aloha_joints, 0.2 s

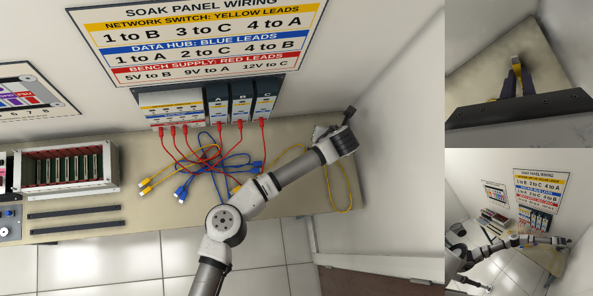R joints 27 80 76 50 122 80 -47, 742 -564 16, 31 -17 -94, -48 -88 0, 13. Torso joints 605. Base. Camera 491 -165 1189, 24 -6 -97, -25 -97 0
[0.465, 1.393, 1.322, 0.865, 2.129, 1.393, -0.815, 0.12, 0.605, 0.000, 0.000, 0.000]

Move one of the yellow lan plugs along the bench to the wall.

[0.465, 1.394, 1.321, 0.865, 2.129, 1.394, -0.814, 0.23, 0.605, 0.000, 0.000, 0.000]
